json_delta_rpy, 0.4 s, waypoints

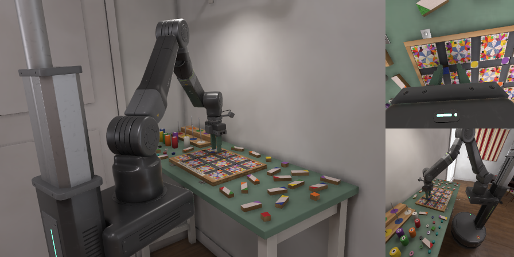R 605 122 48, 1 -1 -100, -33 -94 0, 34. Base. Camera -456 -707 478, 72 66 -24, 66 -75 -6

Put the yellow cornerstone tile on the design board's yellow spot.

{"arm": {"position": {"x": 52.2, "y": -155.0, "z": 4.4}, "rotation": {"roll": -2.3, "pitch": -6.1, "yaw": -23.0}}, "base": {"forward": 0.2, "left": 0.1, "turn_left": 0.0}}
